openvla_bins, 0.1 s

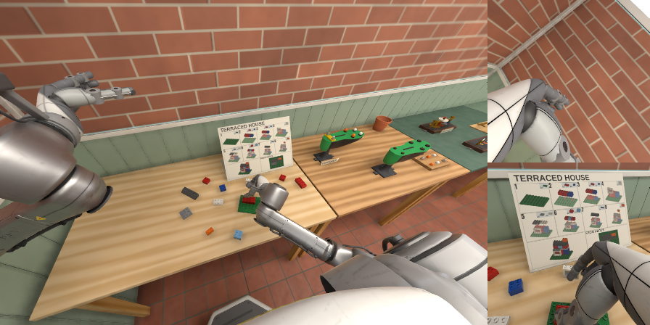R 21 127 768, -53 47 71, 33 -66 68, 32, tips 13 17 134, 16 85 136, 7 46 76, -11 43 67. L -300 -172 356, 41 -65 64, 91 29 -29, 104, tips 9 10 133, 25 -112 135, 6 -113 135, -11 -113 131. Camera 723, 0 -72 -69

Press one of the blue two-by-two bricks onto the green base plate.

115 117 128 128 143 143 88 128 128 128 128 128 128 128 128 128 128 128 128 128 128 128 128 128 128 255 128 128 128 128 128 128 128 128 128 128 128 128
